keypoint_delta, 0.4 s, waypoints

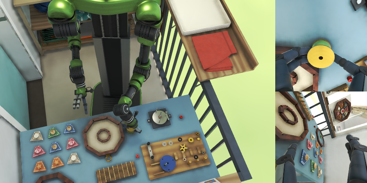R -304 1521 634, 6 15 -99, -26 -95 -16, 126, tips 0 -75 146, 12 74 147, -12 74 147. L 7 1643 554, 0 100 0, 84 0 -54, 44, tips 0 32 129, 12 -31 131, -12 -29 130. Base. Camera 1674, 3 89 45, 100 -3 0

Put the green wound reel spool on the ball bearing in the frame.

R500500500t500500500i500500500m500500500 L511470505488501508511501491t500493498i500507498m500506498 B500500500
